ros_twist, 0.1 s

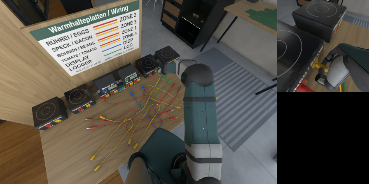R 538 485 826, -23 54 -81, 92 -16 -37, 2, tips 18 35 106, 18 58 108, 6 45 63. Base. Head 42 62. Camera -12 214 1579, 35 31 -88, 67 -75 0

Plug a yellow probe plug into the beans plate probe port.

twist: {linear: {x: 0.004, y: 0.010, z: 0.000}, angular: {x: 0.00, y: 0.00, z: 0.00}}
gripper: {position: 0.000}
thumb: {thumb_x: 0.000, thumb_y: 0.000, thumb_z: 0.000}
index: {index_x: 0.000, index_y: 0.000, index_z: 0.010}
middle: {middle_x: 0.000, middle_y: 0.000, middle_z: 0.000}
cmd_vel: {linear: {x: 0.000, y: 0.000}, angular: {z: 0.00}}
head: {pan: 0.00, tilt: 0.00}
